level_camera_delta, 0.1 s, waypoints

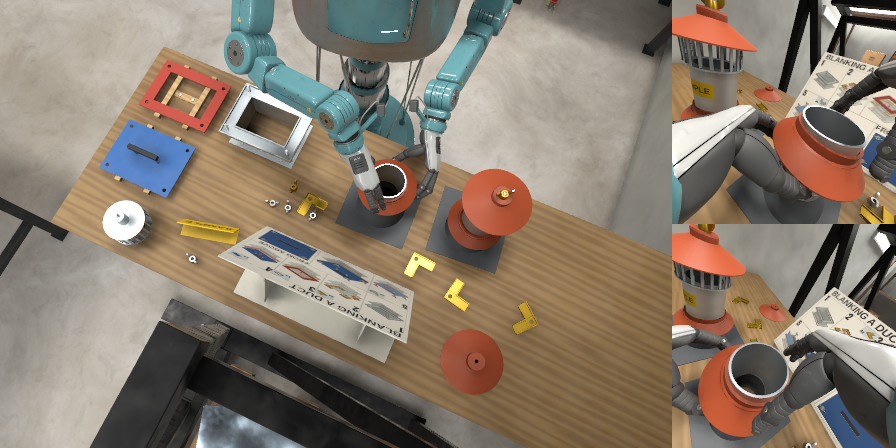R 97 1076 406, 26 96 5, 22 -1 -98, 96, tips 15 -11 123, 21 104 125, 4 104 126. L 172 1133 440, -70 57 -43, -54 -4 84, 80, tips 15 0 125, 21 -94 125, 4 -94 125. Base. Camera 1251, 1 96 28, 100 -1 0

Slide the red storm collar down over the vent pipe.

R470509493505502485499t500502501i500499501m500500499 L501499501500500500499t501500500i500501500m500500500 B500501500
